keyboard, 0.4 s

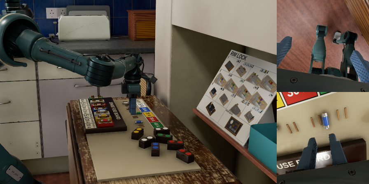R -21 482 1413, 0 100 0, 19 0 -98, 24. L -564 218 1680, 0 100 0, 80 0 -60, 110. Base. Camera 1294, 0 27 96, 100 -1 0

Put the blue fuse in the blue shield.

R> d21 f11 s6
